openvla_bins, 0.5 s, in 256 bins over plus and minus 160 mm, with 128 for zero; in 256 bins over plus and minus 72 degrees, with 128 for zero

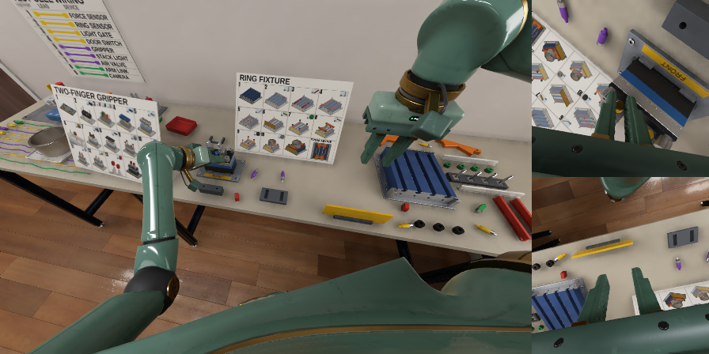R 221 -38 353, 0 60 80, -98 -15 12, 31. L -163 -58 616, 50 -5 86, -84 20 50, 12. Base. Camera 553, 0 -61 -80

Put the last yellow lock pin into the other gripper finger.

128 128 128 128 128 128 71 128 128 129 128 128 128 66 128 128 128
